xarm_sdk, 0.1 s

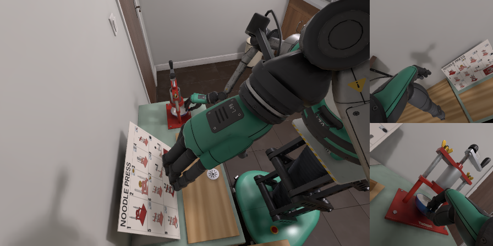R 468 -483 51, 56 -17 -81, 78 -24 58, 0, tips 15 41 124, 24 53 126, 6 55 125, -10 42 56, -22 42 51. L 512 155 562, 0 0 -100, -100 0 0, 96, tips 15 12 123, 21 -106 124, 4 -106 125, -13 -107 122, -28 -104 102. Base. Camera 553 306 837, -4 -66 -75, -98 17 -9
right.set_servo_cartesian([468.0, -483.2, 50.5, 144.3, 0.1, 73.0])
right.set_gripper_position(0)
right.move_thumb(15.4, 40.9, 123.9)
right.move_index(24.4, 53.2, 125.6)
right.move_middle(6.5, 54.5, 125.3)
right.move_ring(-10.0, 42.0, 56.0)
right.move_little(-22.0, 42.2, 51.0)
left.set_servo_cartesian([512.0, 154.8, 561.5, -180.0, 0.2, -90.0])
left.set_gripper_position(850)
left.move_thumb(15.1, 12.0, 123.1)
left.move_index(21.1, -105.7, 124.2)
left.move_middle(4.0, -106.2, 125.3)
left.move_ring(-12.5, -106.9, 121.5)
left.move_little(-28.1, -104.4, 102.2)
base.move(0.0, 0.0, 0.0)

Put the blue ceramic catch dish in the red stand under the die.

right.set_servo_cartesian([471.1, -483.5, 50.8, 144.1, 0.2, 73.0])
right.move_thumb(17.3, 58.8, 116.3)
right.move_index(21.1, 43.4, 120.9)
right.move_middle(5.2, 45.1, 120.4)
right.move_ring(-10.4, 41.5, 56.7)
right.move_little(-21.6, 42.2, 50.8)
left.set_servo_cartesian([511.7, 154.8, 561.6, -180.0, 0.2, -90.0])
base.move(0.1, -0.1, 0.0)
